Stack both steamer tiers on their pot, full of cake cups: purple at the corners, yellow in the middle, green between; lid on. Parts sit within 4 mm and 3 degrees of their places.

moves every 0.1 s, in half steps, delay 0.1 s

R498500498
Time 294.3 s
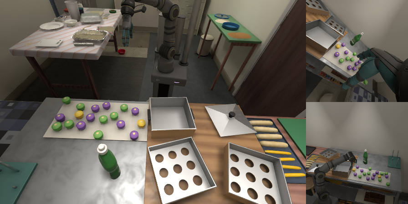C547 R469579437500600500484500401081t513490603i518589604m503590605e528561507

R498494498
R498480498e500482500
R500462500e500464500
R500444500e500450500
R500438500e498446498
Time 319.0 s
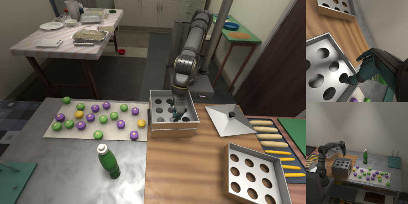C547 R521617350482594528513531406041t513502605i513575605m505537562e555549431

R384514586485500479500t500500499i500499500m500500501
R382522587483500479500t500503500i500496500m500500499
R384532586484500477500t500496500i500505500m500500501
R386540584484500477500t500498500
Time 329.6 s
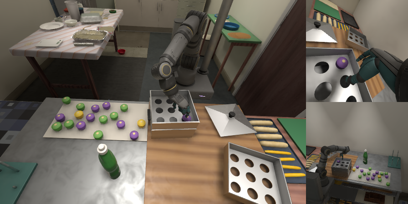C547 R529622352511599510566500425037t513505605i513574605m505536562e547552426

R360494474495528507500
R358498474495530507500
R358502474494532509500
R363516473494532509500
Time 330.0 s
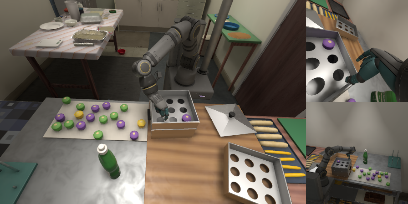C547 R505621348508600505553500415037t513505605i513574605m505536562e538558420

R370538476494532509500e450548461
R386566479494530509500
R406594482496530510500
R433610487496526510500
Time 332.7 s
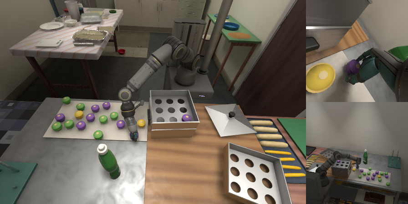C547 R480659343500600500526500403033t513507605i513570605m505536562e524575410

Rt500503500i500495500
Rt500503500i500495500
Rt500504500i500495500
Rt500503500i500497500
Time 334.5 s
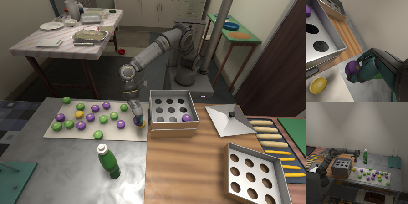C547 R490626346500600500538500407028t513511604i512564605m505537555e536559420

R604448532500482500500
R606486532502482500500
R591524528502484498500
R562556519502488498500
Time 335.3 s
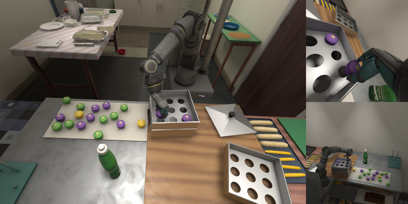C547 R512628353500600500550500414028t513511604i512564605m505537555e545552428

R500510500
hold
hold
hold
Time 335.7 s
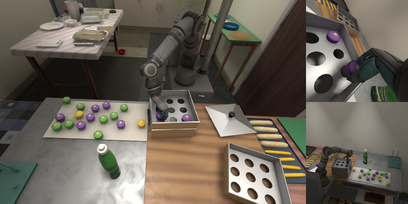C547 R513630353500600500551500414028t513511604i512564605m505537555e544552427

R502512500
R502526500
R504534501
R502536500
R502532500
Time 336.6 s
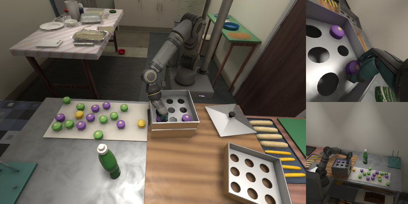C547 R513638353500600500551500414028t513511604i512564605m505537555e543554425

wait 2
Rt500504500i501496500
Rt501500500i501500500
Rt500499500i500501500
Rt500498500i500502500
Rt500498500i500502500
Rt500497500i500503500
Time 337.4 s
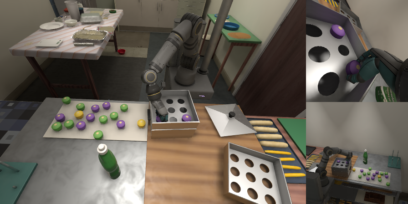C547 R513638353500600500551500414031t513509604i513566605m505537555e543554425

Rt500495500i500508500m500499503
Rt500497500m500500505
Ri500504500m500499506
hold
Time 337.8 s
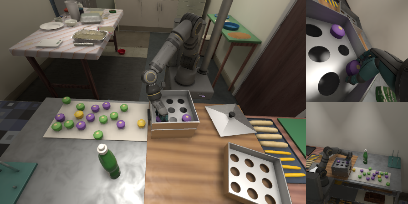C547 R513638353500600500551500414038t513505604i513574605m505537559e543554425

R500490500m500500503
R500472500
R500446500500502500500
R498418502502504498500
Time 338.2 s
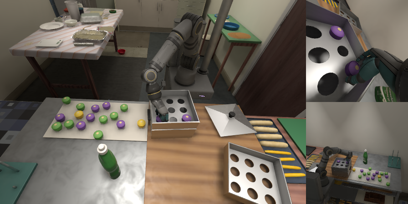C547 R513634353500600500551500414038t513505604i513574605m505537562e544553426

R475414502503512492500
R438432506506522487500
R405466508509532481500e468522472
R391496510510538477500
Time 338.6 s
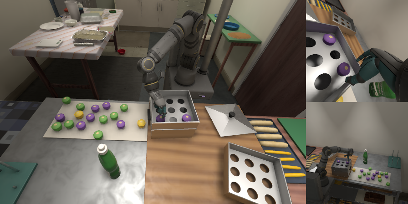C547 R506623354506600503542500409038t513505604i513574605m505537562e543553427

R391518510508540475500
R397530511506542475500
R401536512506542477500
R407540511504542476500
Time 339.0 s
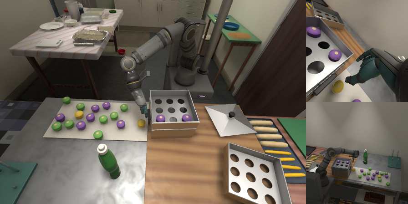C547 R489626356521598504519500402038t513505604i513574605m505537562e533560421

R409542511502542476500
R409546511500542476500
R409552511498542475500
R409560511498540475500
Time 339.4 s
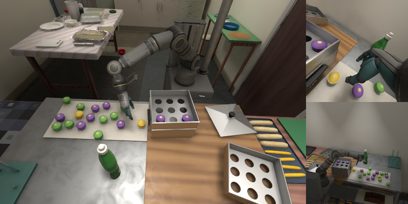C547 R474634357535593498496500400038t513505604i513574605m505537562e523569418

R415568510496538475500
R427576510495536479500
R446574507497530483500
R469562505498520489500
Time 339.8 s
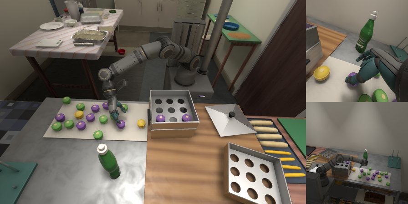C547 R462645359546588488475500403038t513505604i513574605m505537562e513581418

R486544502
R496526499498506498500
hold
hold
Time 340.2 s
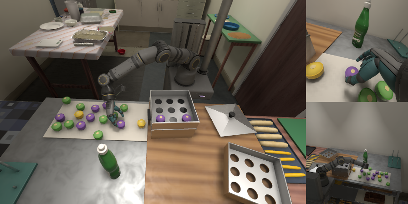C547 R460651359548586485470500404038t513505604i513574605m505537562e511584418

hold
hold
R500512502
R502526502
R502538502
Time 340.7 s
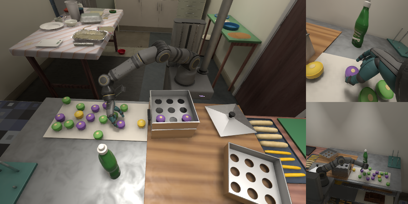C547 R460653359548587485470500405038t513505604i513574605m505537562e510584418

R502538502
R500530500
R500520500
hold
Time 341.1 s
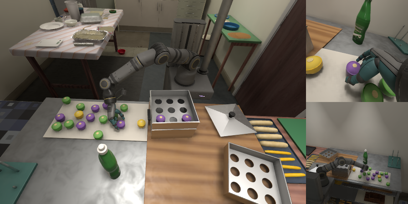C547 R460658359548587485470500405038t513505604i513574605m505537562e509587418

hold
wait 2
Rt500505500i500495500
hold
Ri500495500
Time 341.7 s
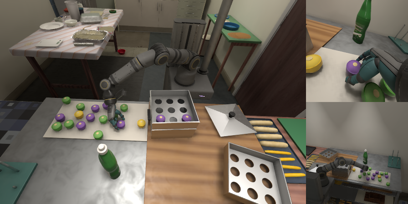C547 R460659359548587485470500405034t513507604i513571605m505537562e509587418

Rt500504500i500495500
Rt500504500i500495500
Rt500504500i500495500
Rt500501500i500498500
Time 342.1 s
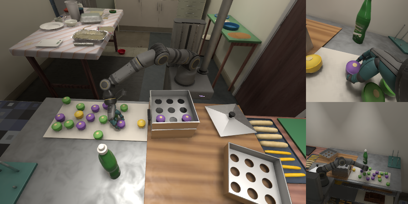C547 R460659359548587485470500405028t513511604i512566605m505537562e509587418

Rt500505500i501495500m500500499
Rt500507499i501494499m500500497
Rt500508499i500492499
R500492498i500492499m500500497
R500480498m500500497
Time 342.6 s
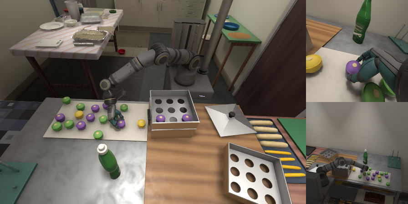C547 R460659359548587485470500405027t513512604i512565605m505537559e509587418

R502460498500496500500
R502438500500492500500m500500497
R506412501500484500500
R512390502500478500500
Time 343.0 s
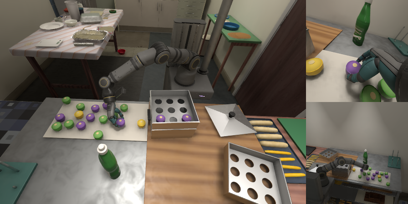C547 R460652359548587486473500404027t513511604i512565605m505537556e510584418

R522376504500472500500
R533370508500468500500
R550376515500464500500e526460502
R572388520500462500500e536448502
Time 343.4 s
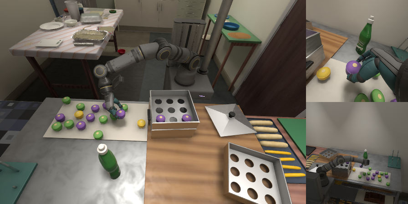C547 R464632360549587494488500401027t513511604i512565605m505537555e513579420

R593408526500460500500
R610434533500458498500
R622458537500456498500
R629480538500456498500
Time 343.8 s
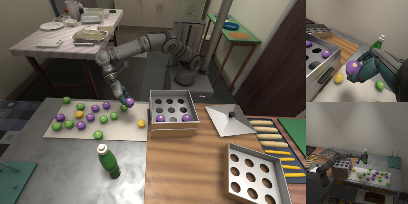C547 R479618365549587505511500401027t513511604i512565605m505537555e522567421

R633494539500456498500
R635502539502454498500
R635504539502454500500
R635504539502456500500
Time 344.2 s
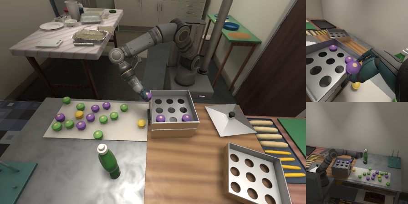C547 R500616372547587517535500406027t513511604i512565605m505537555e534557426

R635504541500458500500
R635506541500460498500
R633512541500460498500
R631522539500462498500
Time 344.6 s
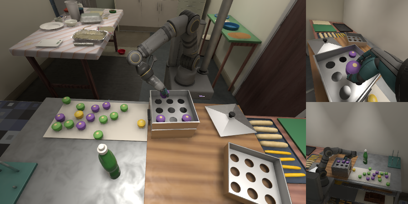C547 R522617380541587528556500417027t513511604i512565605m505537555e545551433

R618538536502468500500
R595556528502474500500
R562562519500480500500
R533556510
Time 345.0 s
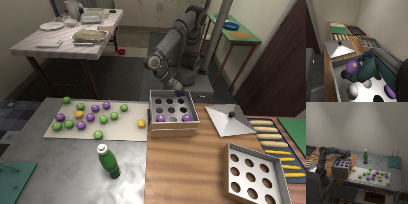C547 R540623386536587535570500428027t513511604i512565605m505537555e550548437

R514542502500492500500
R504524501
hold
hold
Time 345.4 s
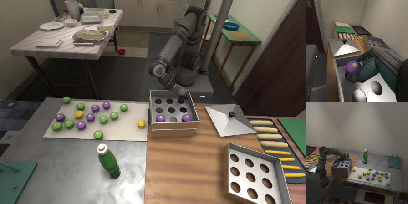C547 R543630387534587537573500432027t513511604i512565605m505537555e549549435

hold
R500512500
R500526500
R500534500
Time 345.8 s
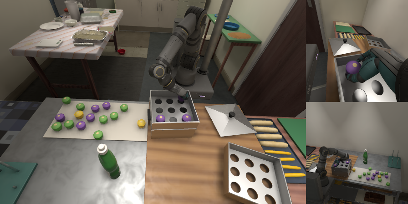C547 R543632387534587537573500432027t513511604i512565605m505537555e549549434

R500536500
R500530500
R500526500
R500516500
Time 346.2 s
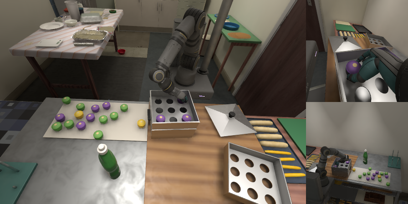C547 R543637387534587537573500432027t513511604i512565605m505537555e547550432

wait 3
Rt500504500i501496500
Rt499500500i500499500
Rt500499500i500501500
Rt500498500i500502500
Rt500498500i500502500
Rt500497500i500503500
Rt500495500i500508500m500500503
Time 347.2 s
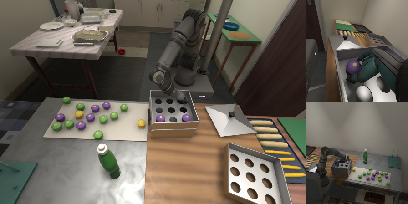C547 R543638387534587537573500432031t513509604i513568605m505537555e547551431

Rt500496500i500508500m500500505
Rt500498500i500504500m500500505
Rm500500504
R498490498i500499500
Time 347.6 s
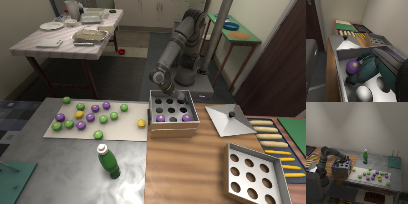C547 R543638387534587537573500432038t513505604i512574606m505537561e547551431

R498474498
R496448497500502500500m500500501
R492420499
R467412501498506502500
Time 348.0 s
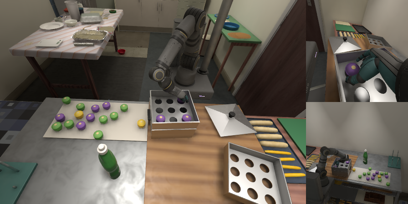C547 R543631387534587536573500431037t513505604i512574605m505537562e549549435

R429422502495512505500
R393446506492520509500
R371472508490524510500
R360492511490526512500
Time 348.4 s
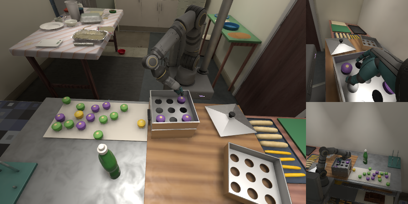C547 R528621387533589530566500425037t513505604i512574606m505537562e548549437

R358504510489528514500
R358512510489530516500
R360516511489532516500
R360520511491532519500
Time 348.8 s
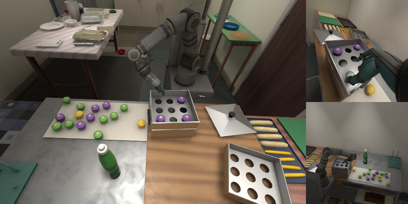C547 R505622388530594518553500415037t513505604i512574605m505537562e540552433

R360524511491532519500
R361526509490534521500
R363528509492534521500
R363530509492534521500
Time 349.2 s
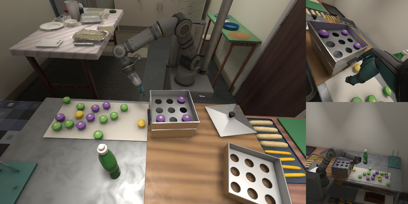C547 R481626390523597509536500407037t513505604i512574605m505537562e530557430

R363532509494534521500
R365536507494532521500
R367540508496532522500
R369548506497530520500
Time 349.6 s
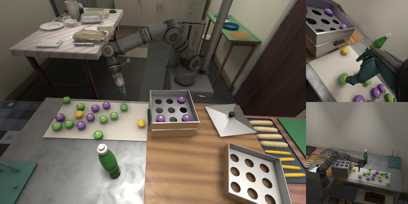C547 R459632391513599503518500402037t513505604i512574605m505537562e519566429

R373556507497528518500
R386566505497526516500
R404572502499522516500
R433570501500516512500
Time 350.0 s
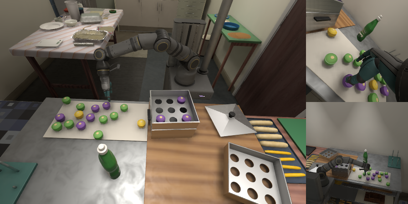C547 R439642392504600500503500400037t513505604i512574605m505537562e508578429

R462560498501510508500
R482544497499506506500
R494526497
hold
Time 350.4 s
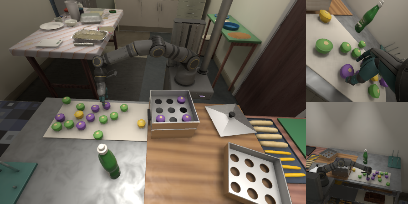C547 R434650392500600500499500400037t513505604i512574605m505537562e505583429

hold
hold
hold
R500514500
R500528502e495514491
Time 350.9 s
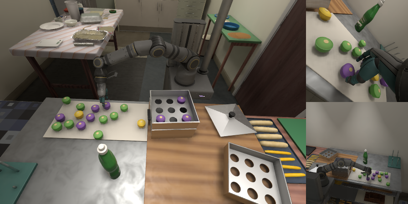C547 R433651392500600500498500400037t513505604i512574605m505537562e505583429

R500540502e493518491
R500540500e493518495
R502532500
R502520498
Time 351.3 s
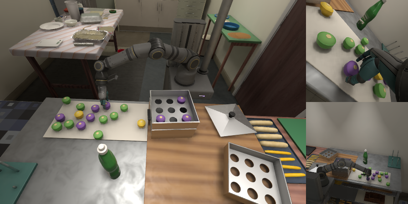C547 R433658393500600500499500400037t513505604i512574605m505537562e504586428

hold
hold
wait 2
Rt500505500i500496500
hold
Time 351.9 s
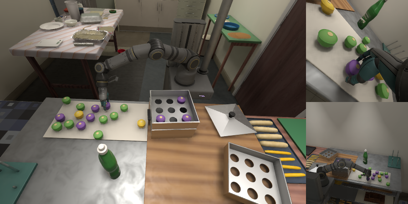C547 R433659393500600500498500400037t513505604i512573606m505537562e504586428

Rt500505500i500496500
Rt500504500i500496500
Rt500504500i500496500
Ri500495500
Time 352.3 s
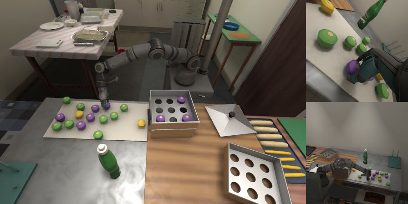C547 R433659393500600500498500400029t513511604i513568606m505537562e504586428

Rt500499500i500499500
Rt500504500i500496500m500500499
Rt501507499i501494499m500500497
hold
R500492500t500508499i501493499m500500497
R500480500m500500497
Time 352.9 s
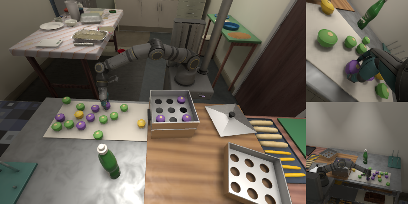C547 R433659393500600500498500400026t513512604i513566605m505537560e504586428

R502460498500498500500
R509436497500492500500m500500497
R525414496500486500500
R545400496500478500500
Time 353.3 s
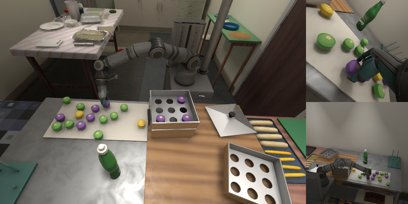C547 R434652392500600500501500400026t513513604i513566605m505537556e506582429

R570396492500470500500
R593402489500466500500m500501499
R610412488502462498500
R620424488500460498500
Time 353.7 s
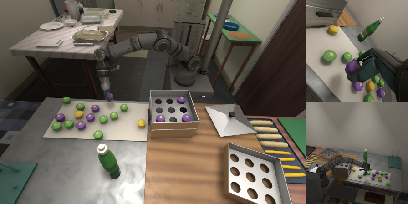C547 R445636391499600500517500401026t513513604i513566605m505537555e515569429

R626436487500456498500
R630444486500456498500
R635452484500454498500
R637456485500456498500
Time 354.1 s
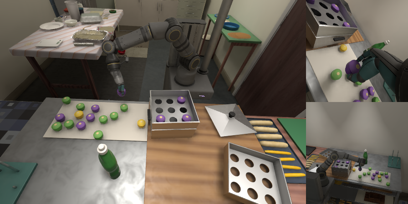C547 R466625390499600500540500408027t513513604i513566605m505538554e528558431

R638464485500456498500
R640470485502456498500
R640482485502458498500
R640498485502462500500
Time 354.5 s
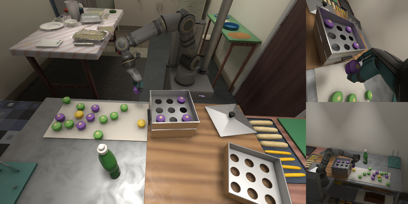C547 R488619387500600500561500421027t513513604i513566605m505538554e541551436

R626522487500466500500
R599546490500472498500
R566560493500478498500
R535558496500486498500
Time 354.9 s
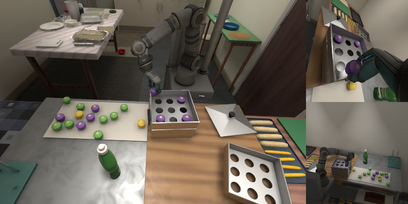C547 R508623386499600500574500433027t513513604i513566605m505538554e548548440

R515542496
R504524499t501507499
R500512498
hold
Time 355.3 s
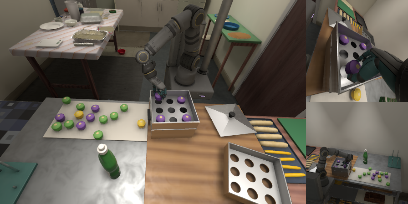C547 R511630385500600500577500437027t513513604i513566605m505538554e547549439

hold
hold
R500510502
R499522504
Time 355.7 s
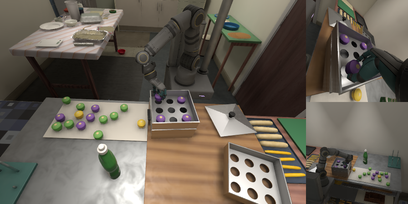C547 R511630385500600500577500437027t513513604i513566605m505538554e547549438

R499532506
R497532504
R498530502
R500524500
